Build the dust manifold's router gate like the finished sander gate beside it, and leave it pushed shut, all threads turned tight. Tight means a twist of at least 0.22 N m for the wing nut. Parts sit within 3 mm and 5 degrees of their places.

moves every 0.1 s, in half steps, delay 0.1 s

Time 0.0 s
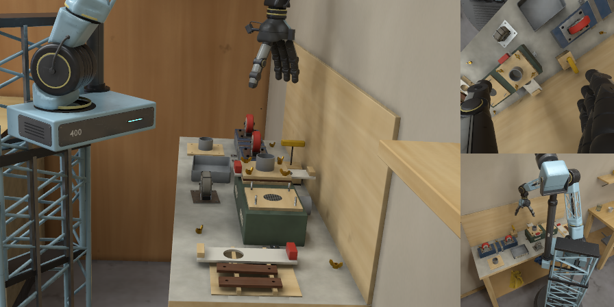C518 R538576689500600500561500579152t500408676i530590678m500590678r470590678e451455633

hold
Ri500503499r500503499
Ri500513494r500513494
Ri500521490r500521490
Ri500528482r500528482
Ri500521485r500521485
Ri500512490r500512490
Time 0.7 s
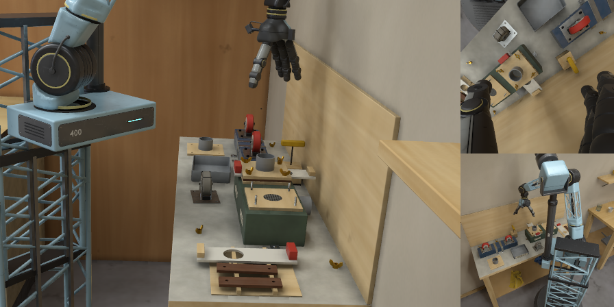C518 R538576689500600500561500579152t500408676i530611668m500590678r470611668e451455633

hold
Ri500508494r500508494
Ri500507494r500507494
R498494491500502500500t500502501m500497501
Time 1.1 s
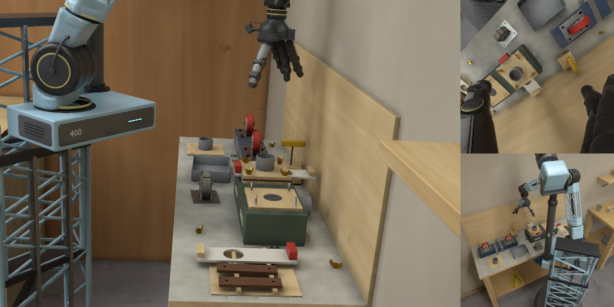C518 R538576689500600500561500579152t500407676i530619662m500590678r470619662e451455633

R496488477500504500500t500505502i500500499m500492503r500500499
R494486447500510500500t500502501i500501499m500498501r500501499
R490492414500516500500t500504502i500499501m500494502r500499501
R486496385500520500500t500506502i500492506m500490503r500492506
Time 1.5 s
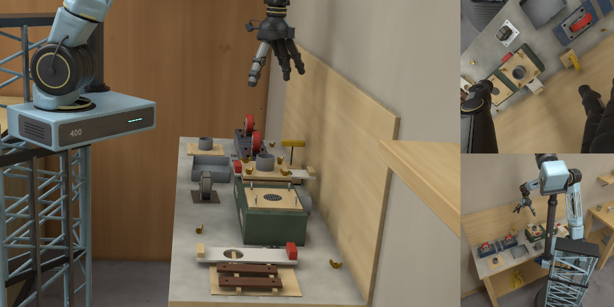C518 R537574684500600500564500577152t500410677i530623659m500585680r470623659e447453632

R484498371500524500500t500507502i500493506m500489503r500493506
R483498367500526500500i500492506r500492506
R485500368498524501500t500494497i500507494m500511496r500507494
R485500368498524501500
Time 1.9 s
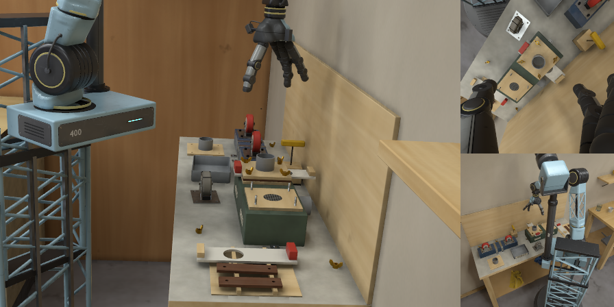C518 R534573658501600500576499565136t500416679i530617663m500576683r470617663e437449627

R485500368498524501500t500493497
R483500367498526501500
R483500367498526501500
R485504368500524500500
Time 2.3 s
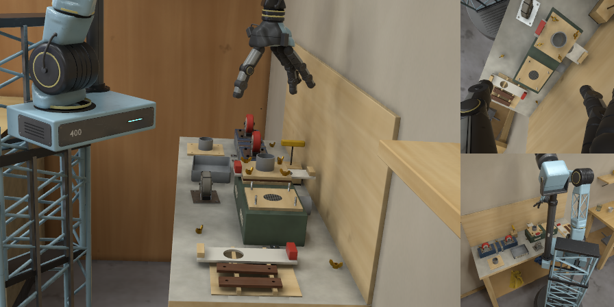C518 R531573630500600500586500550152t500409676i530624657m500588679r470624657e430448623

R486508370500524500500
R486516370498524501500
R486526370498524501500
R487540374497524500500
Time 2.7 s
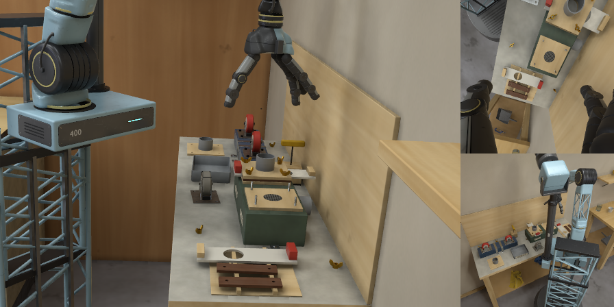C518 R527575602500600501594500534152t500409676i530625657m500589678r470625657e429448618

R487552380497524500500
R486566388498522501500
R488580397500518500500
R490594408499516498500
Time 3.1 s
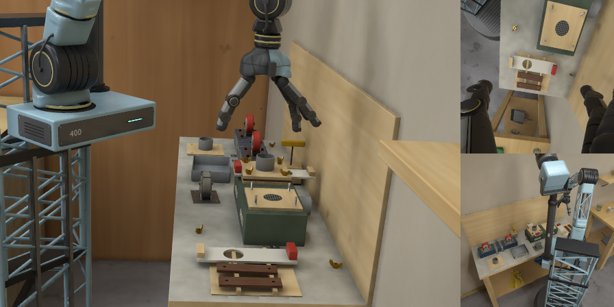C518 R524585577499600501599500517152t500409676i530625657m500589678r470625657e434451608

R491606421497514500500
R492616438497512500500
R495622451499510498500
R494626463499506498500
